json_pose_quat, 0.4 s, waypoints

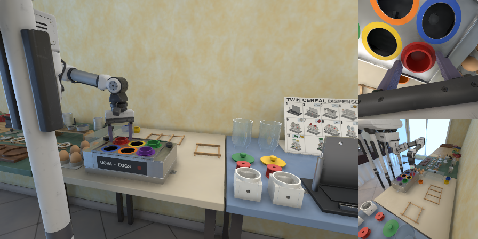R 514 -74 107, 0 0 -100, -63 78 0, 68. Base. Camera -148 -496 370, 94 23 -23, 24 -97 1
{"arm": {"position": [0.514, -0.074, 0.107], "rotation": [0.000, 0.333, -0.943, -0.001], "gripper": 0.068}, "base": [0.000, 0.000, 0.000]}

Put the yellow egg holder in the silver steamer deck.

{"arm": {"position": [0.530, -0.068, 0.138]}}
